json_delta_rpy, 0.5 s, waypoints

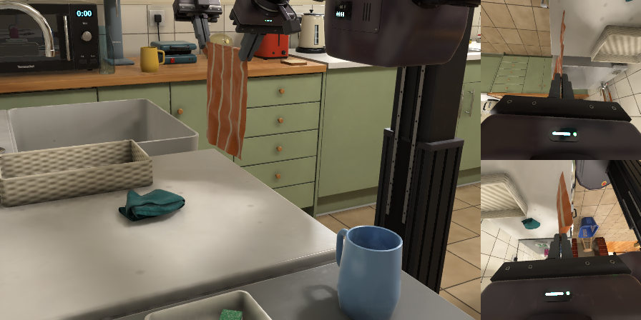R 364 -276 1131, 5 59 -81, -100 2 -5, 2. L 367 -48 1131, 4 -59 -80, 100 0 5, 3. Base. Camera 847 890 1258, -43 -85 -32, -90 44 2

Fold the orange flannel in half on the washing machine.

{"right": {"position": {"x": 6.0, "y": -1.4, "z": -31.4}, "rotation": {"roll": -0.9, "pitch": 0.2, "yaw": 0.1}, "grip": 0.03}, "left": {"position": {"x": 5.3, "y": 1.0, "z": -31.0}, "rotation": {"roll": 1.2, "pitch": 0.0, "yaw": 0.0}}, "base": {"forward": 0.0, "left": 0.2, "turn_left": 0.0}}
